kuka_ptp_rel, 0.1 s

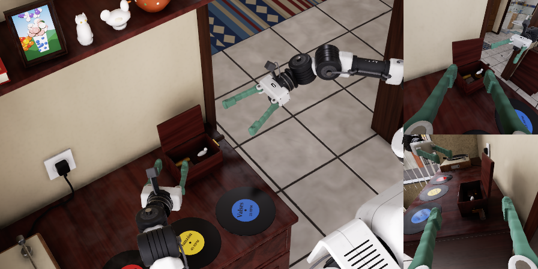R joints 134 10 -85 62 -25 35 -103, 770 171 919, 0 97 -26, 100 0 0, 124. L joints 59 77 18 107 -54 21 -100, 675 462 982, 73 -62 -28, -65 -76 0, 56. Torso joints 146. Camera -370 935 2346, 59 -33 -74, -54 -84 -7

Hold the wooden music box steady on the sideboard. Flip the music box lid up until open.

END
